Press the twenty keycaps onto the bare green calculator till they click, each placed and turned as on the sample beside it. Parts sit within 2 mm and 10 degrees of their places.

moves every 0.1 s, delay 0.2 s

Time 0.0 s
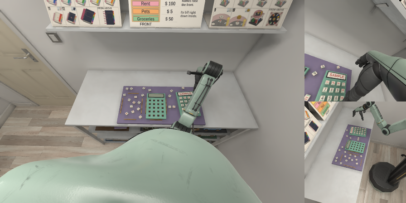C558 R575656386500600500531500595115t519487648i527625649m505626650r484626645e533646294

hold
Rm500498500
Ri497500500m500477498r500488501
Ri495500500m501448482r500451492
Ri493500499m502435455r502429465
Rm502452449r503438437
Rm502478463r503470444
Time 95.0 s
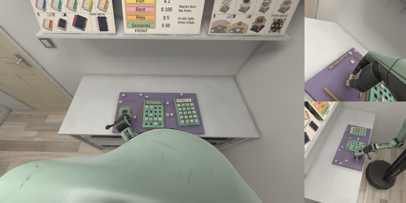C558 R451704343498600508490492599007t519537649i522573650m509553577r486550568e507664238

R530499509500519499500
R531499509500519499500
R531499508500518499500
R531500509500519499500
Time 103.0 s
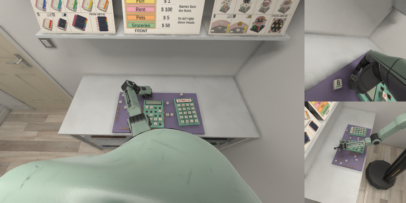C558 R488718400508600503593491535015t519532649i520580651m508552590r487548580e483642304

Rt500505498i500495498m500500499
R502500500t501512497i501490497m500500497r500501497
R501496499t502515496i502488496m500499496r500500496
R500485500t502515496i502487496m500500496
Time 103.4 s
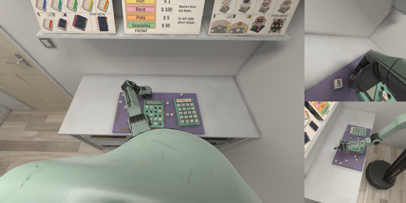C558 R487718400508600504593492535008t519536649i521573650m508552589r487548580e483642305

R500474500t502515495i502486495m500500496r500500497
R500472499500496500500m500500496r500500497
R500479499500489500500t502514496i502487496m500500496r500500497
R501489498499483500500t502515496i502486496m500500496r500501497
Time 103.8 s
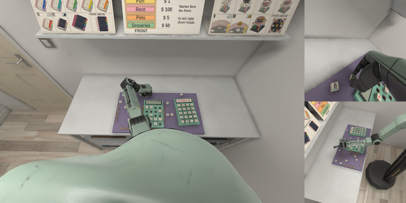C558 R487710400508600504593491536006t519537649i521573650m508552584r487549575e483643303

R501495497500481500500m500500496r500501497
R501498496500481500500m500500496r500501497
R500499495500482500500m500500497r500501497
R500499494500482500500
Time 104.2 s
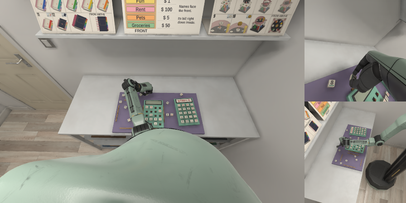C558 R487705399507600505581491558006t519537649i521573650m508552580r487549571e487650294

R501500493501482500500m500501498r500501498
R501500492501482500500
R501499490500481500500
R501499489500481500500
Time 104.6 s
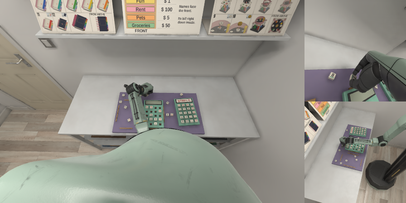C558 R488705397506600507561491578007t519537649i521573650m508553577r486551568e492655285

R501500489500482501500
R500500488500482501500
R501499487500482500500
R501499487500482500500
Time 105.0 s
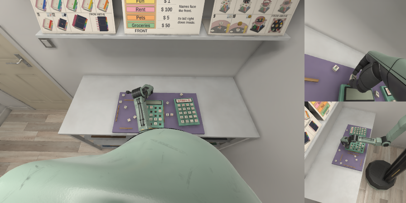C558 R488704392503600508536491593007t519537649i521573650m508554576r486551568e496659275

R501500487500482501500
R501501486500482501500
R501500486500481500500
R501500487500481500500
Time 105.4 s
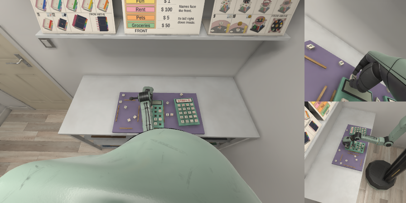C558 R488704386501600509509491599007t519537649i521573650m508554576r486551568e500661267

R501500487500482501500
R500500486500482501500
R500500486500482500500
R501501487499482500500
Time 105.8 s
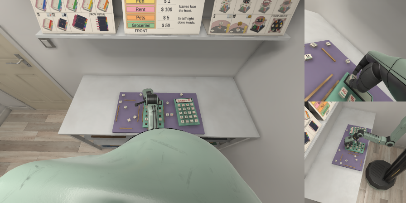C558 R488704380498600509481491598007t519537649i521573650m508554576r486551568e502662262

R501501487499481500500
R501501487499481500500
R501501486499482500500
R501501487499482501500
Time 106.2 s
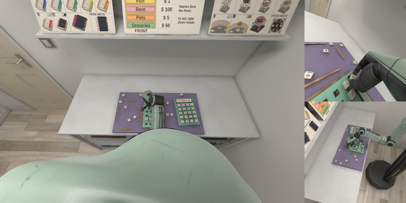C558 R488704375496600508457491590007t519537649i521573650m508554576r486551568e504663260

R501501488499481501500
R501501489499481500500
R501501491500482500500
R500501492499482500500
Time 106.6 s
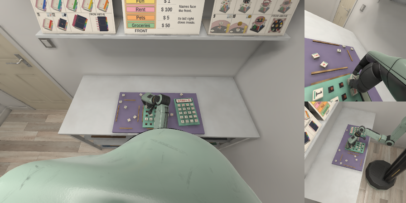C558 R488705369494600507433491574007t519537649i521573650m508554576r486551568e505662262

R501501492499482500500
R501501493499481500500
R500501494499481500500
R500502496499482500500
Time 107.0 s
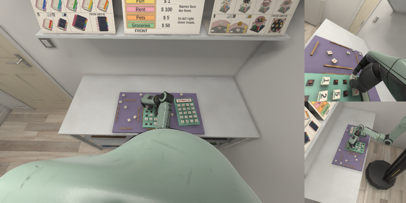C558 R488705364492600505413491549007t519537649i521573650m508554576r486551568e507662266

R501505497499482500500
R500506498499482500500
R500505498500482500500
R500503499500486500500
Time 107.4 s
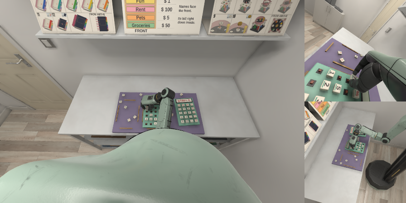C558 R488707362491600502403491523007t519537649i521573650m508554576r486551568e508659274

R500501500499493500500
hold
hold
Rt501514496i502487495r500501499
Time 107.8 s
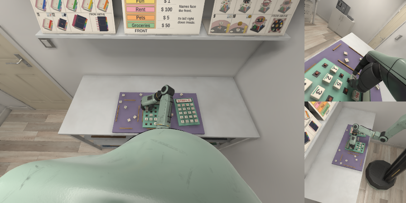C558 R488708362491600500401491506007t519537649i521573650m508554576r486551568e509657280

hold
R500502500
R500506498501501499500t502515496i502486496
R500508497
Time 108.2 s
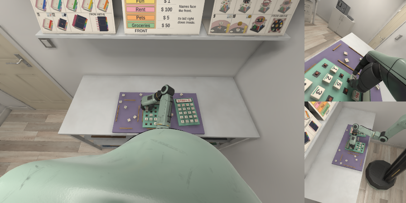C558 R488708362491600500401491506007t519537648i521573650m508554576r486552567e509657281

R500508498
R500506499t501507498i501492498
R500502500t500499500i500500499
hold
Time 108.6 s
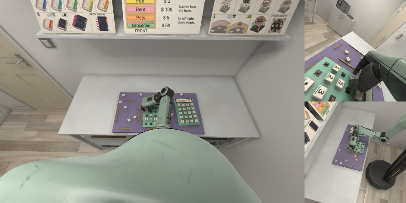C558 R488711361492600501401492507007t519538648i521573650m508553576r486552567e509658279

R501499500t500499500i500501500
R501498500i500501500
R501497500t500499500i500501500
R500494500t500495500i499505500m500500501r500500501
